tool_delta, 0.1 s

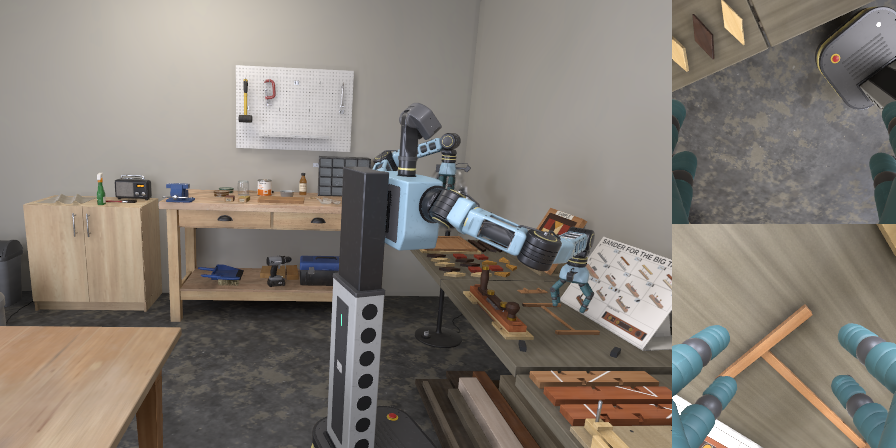R 786 547 1432, -1 100 0, -80 0 60, 64, tips 18 -40 131, 19 40 131, -19 39 131, -19 -40 131. L 473 274 1943, 0 100 0, -34 0 -94, 112, tips 18 66 131, 19 -66 131, -19 -66 131, -19 66 131. Base. Camera 660, 1 21 98, 100 -4 0

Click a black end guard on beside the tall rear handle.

R512458510501499562501t500500500i500501500m500500500r500500500 L500500500500500500499i500500500m500500500r500500500 B500500500
